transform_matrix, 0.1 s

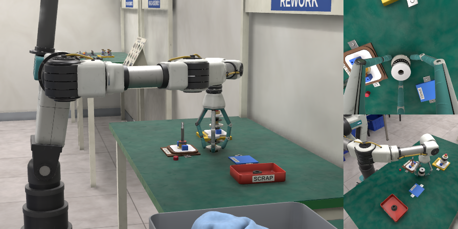R 623 160 17, 0 0 -100, 63 -77 0, 63, tips 0 -37 200, 33 19 200, -33 19 200. Camera -47 -1779 533, 25 95 -19, 97 -26 0
matrix: 0.773 0.635 0.002 0.623 0.635 -0.773 0.003 0.160 0.004 -0.001 -1.000 0.017; gripper: 0.063; thumb: 0.000 -0.037 0.200; index: 0.033 0.019 0.200; middle: -0.033 0.019 0.200

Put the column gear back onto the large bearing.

matrix: 0.773 0.635 -0.001 0.623 0.635 -0.773 -0.004 0.160 -0.003 0.003 -1.000 0.019; gripper: 0.052; thumb: 0.000 -0.031 0.200; index: 0.028 0.017 0.200; middle: -0.028 0.016 0.200
